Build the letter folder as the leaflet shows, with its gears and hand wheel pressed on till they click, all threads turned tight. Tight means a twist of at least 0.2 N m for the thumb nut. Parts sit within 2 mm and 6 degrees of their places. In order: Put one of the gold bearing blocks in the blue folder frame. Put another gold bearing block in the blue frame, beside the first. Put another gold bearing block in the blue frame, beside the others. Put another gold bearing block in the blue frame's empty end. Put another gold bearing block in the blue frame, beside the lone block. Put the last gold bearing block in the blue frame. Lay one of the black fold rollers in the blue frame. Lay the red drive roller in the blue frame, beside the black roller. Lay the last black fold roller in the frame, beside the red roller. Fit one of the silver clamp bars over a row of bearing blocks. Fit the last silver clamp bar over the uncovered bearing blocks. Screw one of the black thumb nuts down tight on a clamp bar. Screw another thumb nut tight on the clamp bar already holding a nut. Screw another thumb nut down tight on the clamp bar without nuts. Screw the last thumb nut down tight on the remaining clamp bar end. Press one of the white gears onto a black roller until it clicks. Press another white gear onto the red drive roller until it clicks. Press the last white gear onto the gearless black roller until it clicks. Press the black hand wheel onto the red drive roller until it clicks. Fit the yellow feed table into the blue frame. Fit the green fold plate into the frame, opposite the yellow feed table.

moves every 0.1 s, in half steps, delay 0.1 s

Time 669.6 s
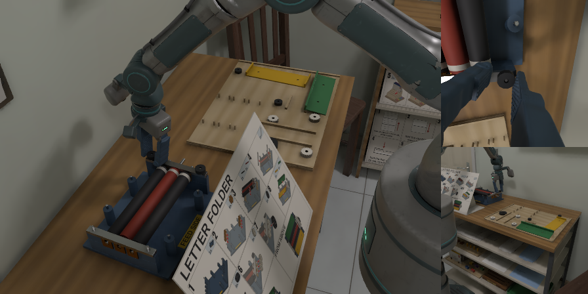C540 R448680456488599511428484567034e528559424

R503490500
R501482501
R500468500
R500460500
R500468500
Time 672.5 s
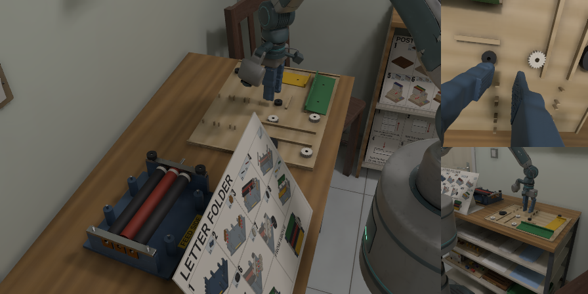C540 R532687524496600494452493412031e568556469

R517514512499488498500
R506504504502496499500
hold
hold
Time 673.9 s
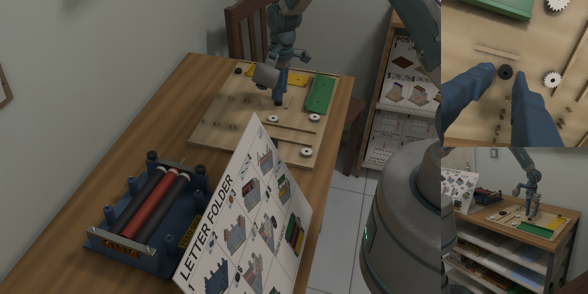C540 R538692528497600493462493408031e570559472

R499534498
R501518497
R503506497
hold
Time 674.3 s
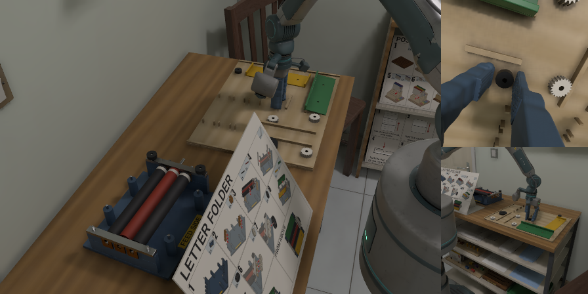C540 R537699528497600493462493408031e569564475

hold
hold
R501498497500500500481
hold
hold
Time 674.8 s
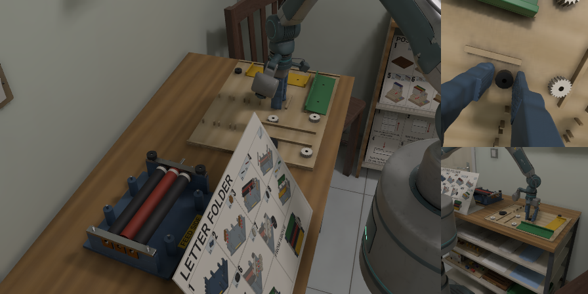C540 R537699528497600493462493408026e569564475

R501496497
R501484497
R501464497500498500500
R501438497500492500500
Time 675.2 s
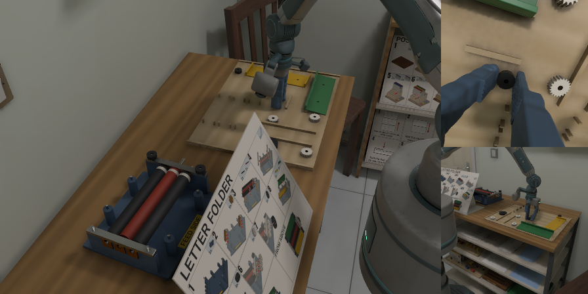C540 R537696528497600493463493408025e569562474

R501416497501482502500
R486406486503472501500
R462410465503460501500
R432432439502454499500
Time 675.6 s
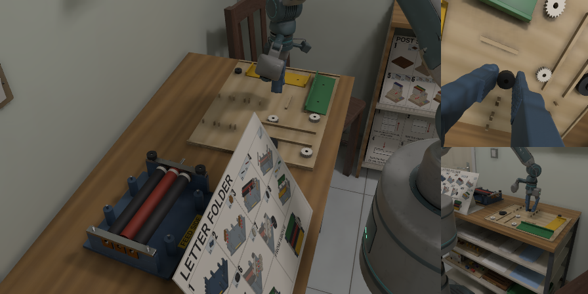C540 R536681526497600494476494403025e571554469

R412462422500454500500
R403486413500458500500
R403496412500458502500
R403496413500458502500
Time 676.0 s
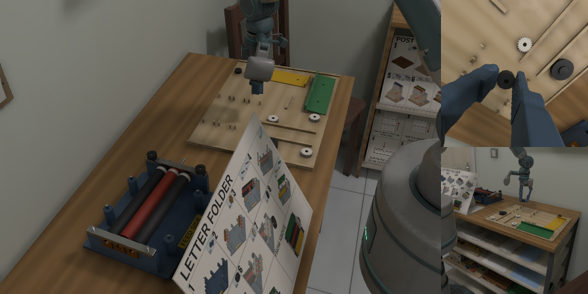C540 R518674511499600495508495400025e563548458

R403496411500458502500
R403494409502458502500
R405494404501458504500
R412494401501456504500
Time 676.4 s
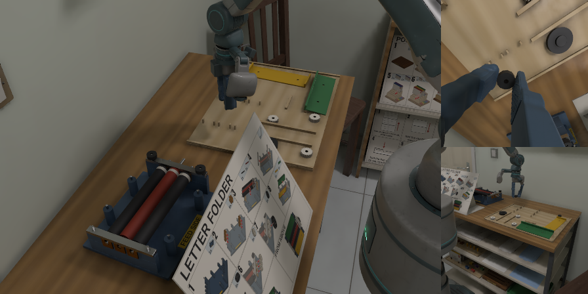C540 R496674491500600496540497409025e551547446

R419494397501456503500
R424496391502454501500
R428494387501452503500
R435494385499452502500
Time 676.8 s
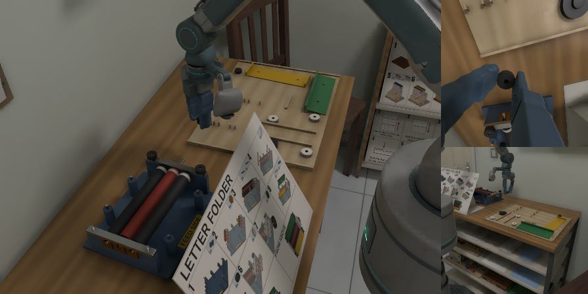C540 R482674472500600497564498423025e544547437

R444494381499452501500
R453496378500452500500
R459496375501450502500
R465494372501450502500
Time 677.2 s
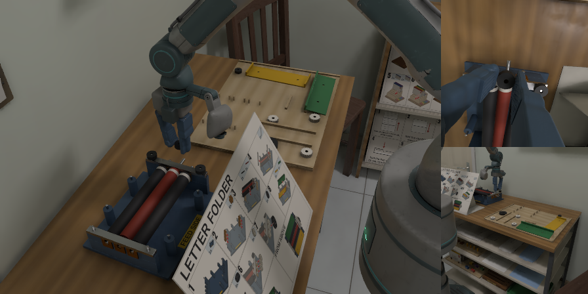C540 R470673448501600498586498450025e538547425

R471494371500450500500
R477494371500452500500
R480496370500452500500
R482496371498452500500
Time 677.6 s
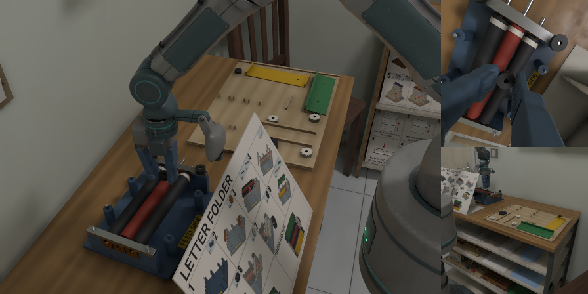C540 R464673422501600500598499482025e535546411

R482496369498450500500
R482496377500452500500
R485498387500458500500
R487506412500466500500
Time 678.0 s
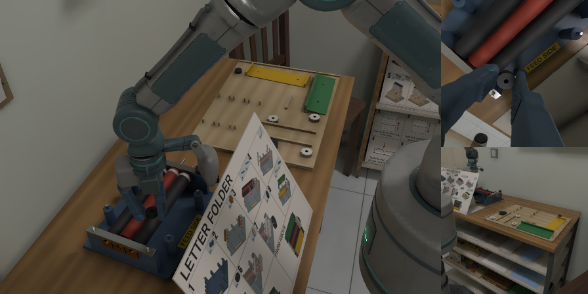C540 R460672396501600501599499516025e533546397

R492512439498476500500
R498514467498488501500
R502506488498496501500
R503498499
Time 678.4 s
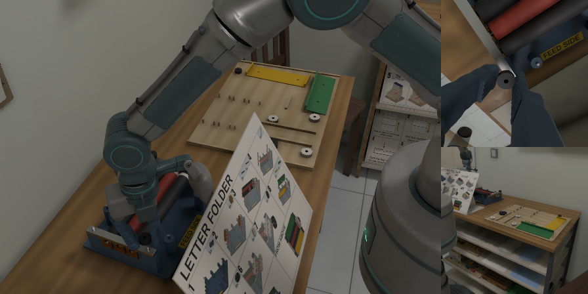C540 R459675384501600500595499531025e531549390

hold
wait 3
R503496503
R505496504
hold
